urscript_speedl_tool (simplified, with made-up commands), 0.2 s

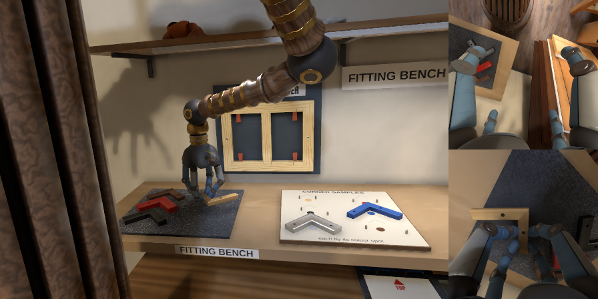R -97 401 950, 0 100 1, -94 0 34, 31, tips 0 -26 178, 25 1 178, 2 24 178, -23 -2 178. L -531 123 905, 0 100 0, -60 0 -80, 195, tips 0 110 179, 110 0 179, 0 -110 179, -110 0 179. Base. Camera 465, -2 25 97, 100 7 0

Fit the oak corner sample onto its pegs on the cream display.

right: speedl(in_tool([-0.058, -0.157, -0.039, 0.00, -0.01, 1.25]), a=5)
right: rq_move(234)
right: set_thumb([0.000, 0.000, 0.000])
right: set_index([0.000, 0.000, 0.000])
right: set_middle([0.000, 0.000, 0.000])
right: set_ring([0.000, 0.000, 0.000])
left: speedl(in_tool([0.000, 0.000, 0.000, 0.00, 0.00, 0.00]), a=5)
left: rq_move(0)
left: set_thumb([0.000, 0.000, 0.000])
left: set_index([0.000, 0.000, 0.000])
left: set_middle([0.000, 0.000, 0.000])
left: set_ring([0.000, 0.000, 0.000])
set_base([0.000, 0.000, 0.00])
